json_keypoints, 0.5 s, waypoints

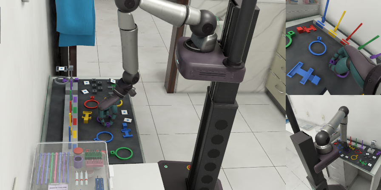R 440 153 823, -6 20 -98, 95 32 1, 3, tips 15 33 123, 16 59 125, 7 44 68, -10 40 60, -21 40 54. Base. Camera 403 1453 1812, -7 -84 -54, -100 2 9
{"arm": {"points": [446.9, 129.8, 940.2, 428.7, 149.7, 822.7, 450.8, 157.1, 822.8], "thumb": [15.4, 33.1, 123.4], "index": [15.8, 58.8, 124.5], "middle": [6.6, 44.0, 68.1], "ring": [-9.6, 40.2, 60.2], "little": [-20.8, 40.4, 54.4]}, "base": [0.0, 0.0, 0.000]}

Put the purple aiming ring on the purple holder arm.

{"arm": {"points": [473.2, 113.0, 1001.5, 453.6, 129.2, 883.8, 470.8, 139.4, 884.0], "thumb": [16.5, 45.8, 119.0], "index": [17.9, 46.3, 119.9], "middle": [6.7, 44.1, 63.9], "ring": [-10.0, 41.5, 56.6], "little": [-21.1, 40.8, 51.5]}, "base": [-0.1, 0.0, 0.000]}
